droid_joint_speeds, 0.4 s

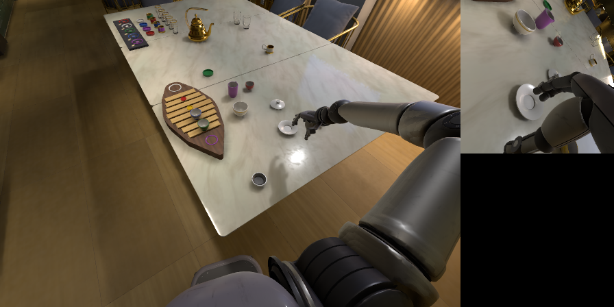R joints 137 59 3 83 -33 -18 -32, 526 -423 132, 1 0 -100, 99 11 1, 69, tips 13 -2 105, 20 80 106, 5 80 106, -8 34 55. Torso joints 763. Base. Head -15 55. Camera 120 -19 675, 56 -15 -82, -26 -97 0

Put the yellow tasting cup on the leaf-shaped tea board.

[0.01, -0.01, -0.01, 0.01, 0.00, 0.01, 0.01, 0.14, 0.000, 0.000, 0.000, 0.000, 0.000, 0.000, 0.000, 0.000, 0.000, 0.000, 0.000, 0.000, 0.000, 0.028, -0.273, 0.156, 0.00, 0.00]
